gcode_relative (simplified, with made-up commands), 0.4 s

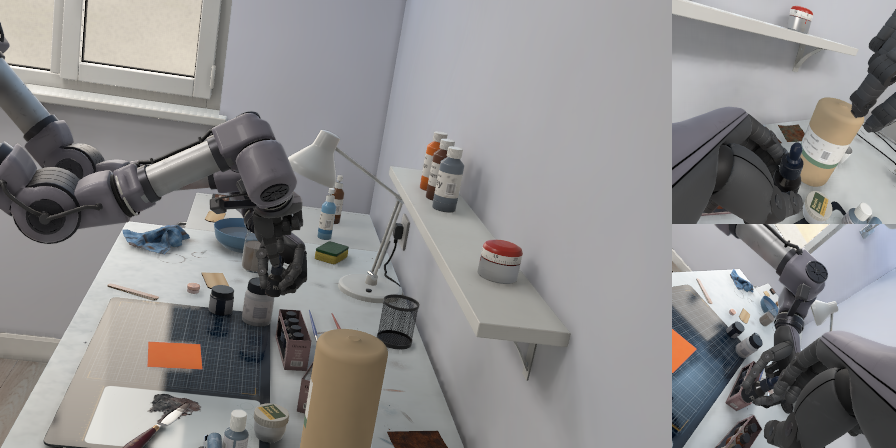R 654 -66 307, 26 20 -94, -3 98 20, 26, tips 14 27 125, 22 68 125, 5 68 125, -11 41 62, -27 37 57. L 667 12 222, -17 -74 -65, -98 22 1, 18, tips 15 -30 125, 22 -63 124, 5 -64 125, -12 -43 56, -28 -40 51. Base. Camera 585 -1392 767, 12 95 -29, 99 -8 15

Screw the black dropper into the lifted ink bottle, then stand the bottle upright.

T1 G91 G1 X-11.6 Y-56.3 Z5.7 A-0.1 B-0.1 C-6.6 S25.8
T1 M100 (ring) 0.1 -0.3 1.4
T1 M100 (little) 0.4 0.1 1.0
T2 G91 G1 X-5.2 Y37.4 Z-48.0 A0.2 B-0.3 C14.1 S3.7
T2 M100 (middle) 0.0 -1.1 0.3
